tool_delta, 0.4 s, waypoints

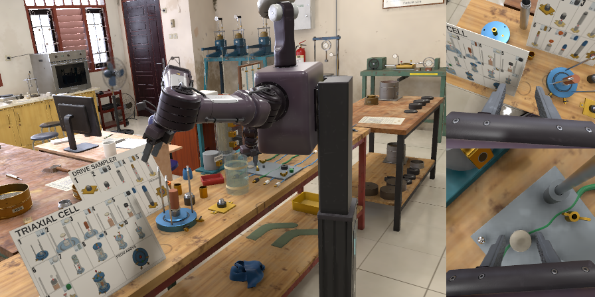R 92 734 2124, -7 97 23, 96 0 29, 50. L -272 384 1283, -46 87 19, 38 0 92, 50. Base. Camera 759, -2 28 96, 100 8 0

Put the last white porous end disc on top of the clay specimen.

R500500500500500500480 L500500500 B500500500
